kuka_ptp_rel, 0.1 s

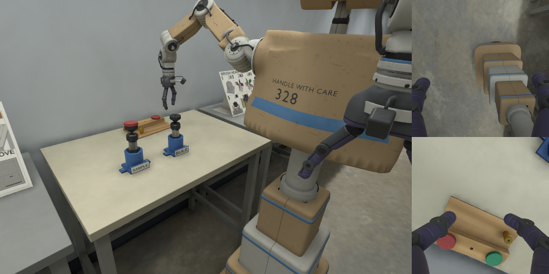R joints 33 129 -85 94 -42 30 44, 21 -692 154, 0 1 -100, 90 44 1, 61, tips 0 -39 146, 0 38 147. L joints 129 20 -104 100 -84 35 -103, 368 178 309, 0 0 -100, 0 -100 0, 126, tips 0 75 146, 0 -74 147. Torso joints 579. Base. Camera 701 190 506, -66 -61 -43, -69 72 4

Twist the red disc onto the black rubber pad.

R: PTP_REL {A1 -0.01, A2 -3.44, A3 -4.22, A4 -7.41, A5 3.21, A6 3.62, A7 -5.85}
R: GRIP(61.4)
